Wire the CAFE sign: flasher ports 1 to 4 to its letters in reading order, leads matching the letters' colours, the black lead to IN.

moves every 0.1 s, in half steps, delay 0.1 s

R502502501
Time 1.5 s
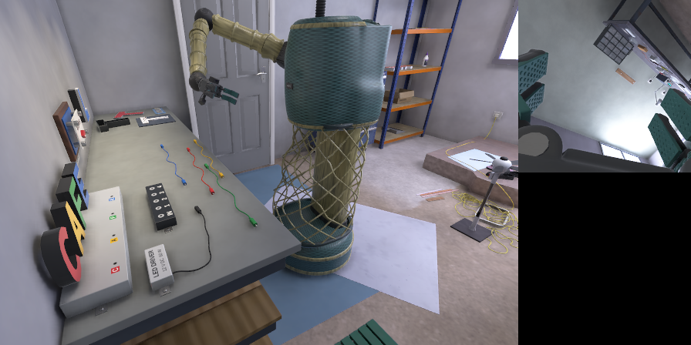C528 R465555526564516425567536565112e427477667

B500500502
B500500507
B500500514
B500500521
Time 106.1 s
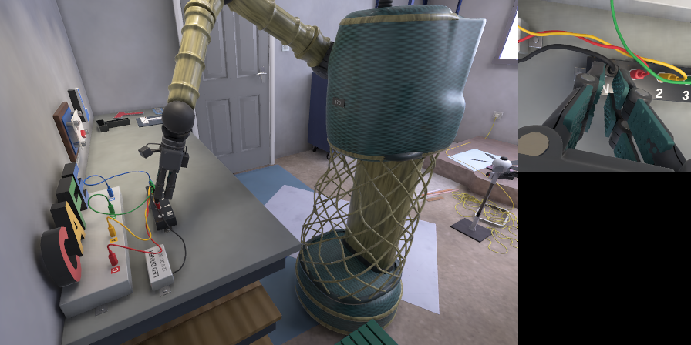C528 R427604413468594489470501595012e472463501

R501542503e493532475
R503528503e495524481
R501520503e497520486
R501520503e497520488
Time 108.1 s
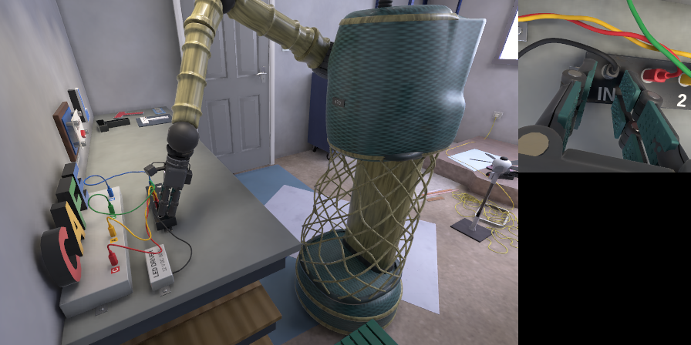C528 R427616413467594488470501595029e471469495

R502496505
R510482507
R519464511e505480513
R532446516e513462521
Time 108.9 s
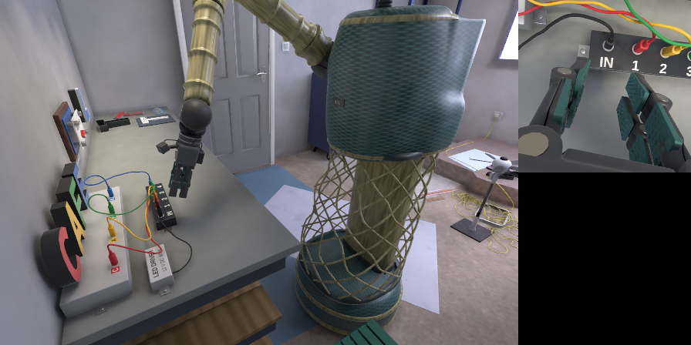C528 R440598419466593488470501595060e479451503

R552448531e527454523
R544460525e521468518
R532474518
R515488511
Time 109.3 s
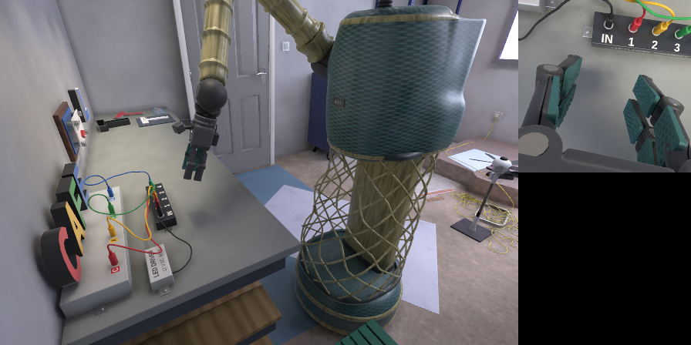C528 R449589424466593488469501595059e485442507

hold
hold
hold
hold
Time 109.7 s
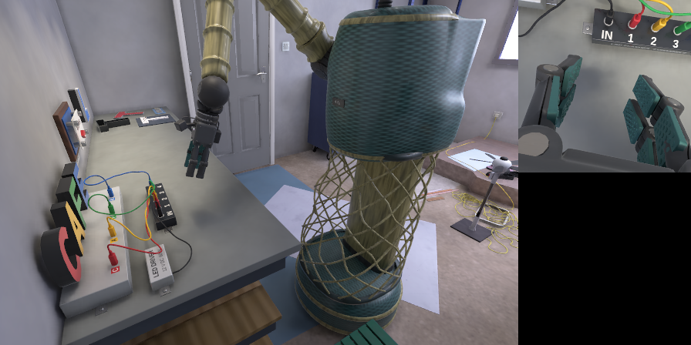C528 R450588424467594488470501595059e486441508

hold
hold
hold
hold
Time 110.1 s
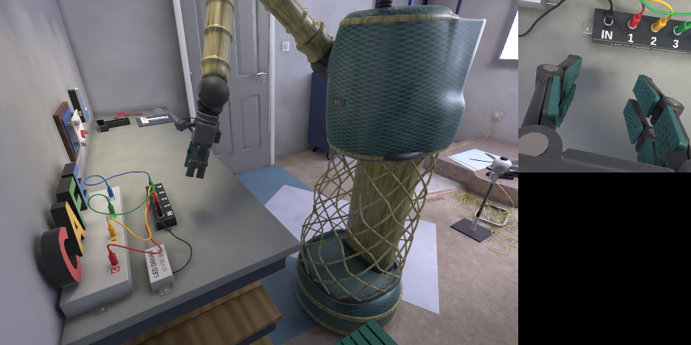C528 R450588424467594488470501595059e486441508

hold
hold
hold
hold
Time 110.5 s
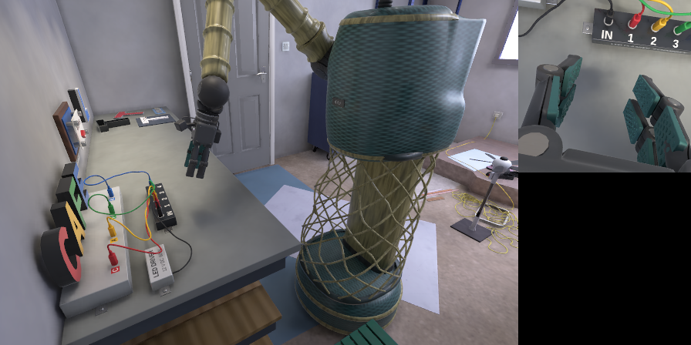C528 R450588424467594488470501595059e486441508

done
